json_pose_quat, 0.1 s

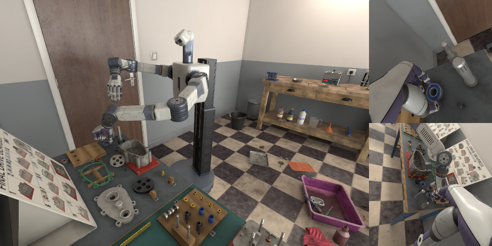R 540 33 1072, 0 0 -100, 27 96 0, 96, tips 15 -12 123, 21 106 124, 4 106 125, -13 107 122, -28 104 102. L 656 215 874, 0 0 -100, -62 78 0, 21, tips 15 -22 124, 15 -72 125, 7 -44 70, -10 -40 62, -21 -40 56. Base. Camera 621 1167 1379, -39 -82 -41, -91 42 1
{"right": {"position": [0.540, 0.033, 1.072], "rotation": [0.001, -0.136, -0.991, 0.000], "gripper": 0.096, "thumb": [0.015, -0.012, 0.123], "index": [0.021, 0.106, 0.124], "middle": [0.004, 0.106, 0.125], "ring": [-0.013, 0.107, 0.122], "little": [-0.028, 0.104, 0.102]}, "left": {"position": [0.656, 0.215, 0.874], "rotation": [0.001, -0.328, 0.945, -0.001], "gripper": 0.021, "thumb": [0.015, -0.022, 0.124], "index": [0.015, -0.072, 0.125], "middle": [0.007, -0.044, 0.070], "ring": [-0.010, -0.040, 0.062], "little": [-0.021, -0.040, 0.056]}, "base": [0.000, 0.000, 0.000]}

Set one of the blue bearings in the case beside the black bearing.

{"right": {"position": [0.539, 0.033, 1.073]}, "left": {"position": [0.640, 0.239, 0.900], "rotation": [0.004, -0.343, 0.939, -0.011], "gripper": 0.005, "thumb": [0.015, -0.031, 0.123], "index": [0.016, -0.063, 0.123], "middle": [0.007, -0.044, 0.068], "ring": [-0.010, -0.040, 0.059], "little": [-0.020, -0.040, 0.054]}}
